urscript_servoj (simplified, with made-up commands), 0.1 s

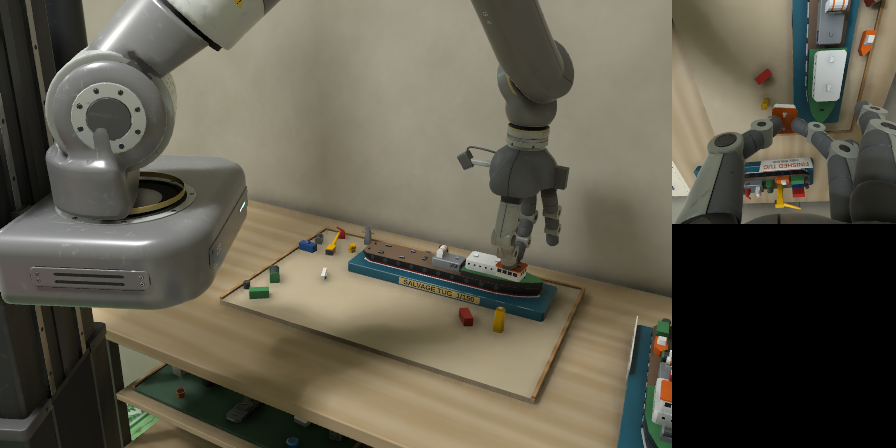R joints -15 43 20 99 -33 49 -26, 551 291 130, 0 1 -100, 52 85 1, 11, tips 0 -14 176, 30 100 174, 0 20 178, -30 100 174. Torso joints 869. Base. Camera 332 -660 567, -6 92 -39, 100 7 1
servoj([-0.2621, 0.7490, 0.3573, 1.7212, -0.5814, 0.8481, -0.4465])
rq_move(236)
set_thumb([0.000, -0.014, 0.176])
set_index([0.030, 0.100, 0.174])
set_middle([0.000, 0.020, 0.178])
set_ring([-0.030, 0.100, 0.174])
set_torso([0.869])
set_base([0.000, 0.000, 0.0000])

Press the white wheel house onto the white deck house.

servoj([-0.3408, 0.7937, 0.3656, 1.6191, -0.6050, 0.9206, -0.4577])
rq_move(255)
set_thumb([0.000, 0.003, 0.167])
set_index([0.030, 0.096, 0.176])
set_middle([0.000, -0.007, 0.166])
set_ring([-0.030, 0.099, 0.175])
